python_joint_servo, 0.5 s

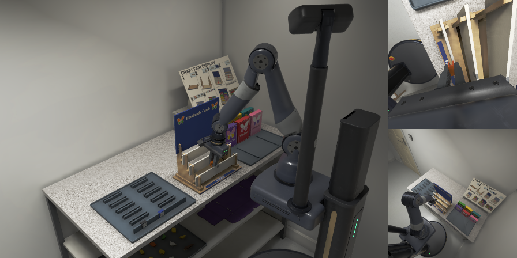R joints -26 31 115 -11 25 -54, 393 139 917, 19 0 -98, 98 -1 19, 12. Torso joints 548. Base. Camera -543 1163 1821, 64 -62 -46, -70 -71 -2
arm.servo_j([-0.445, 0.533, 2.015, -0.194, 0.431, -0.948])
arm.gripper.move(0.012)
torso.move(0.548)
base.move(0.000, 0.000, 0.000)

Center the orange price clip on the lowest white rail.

arm.servo_j([-0.339, 0.551, 2.082, -0.285, 0.301, -0.961])
arm.gripper.move(0.000)
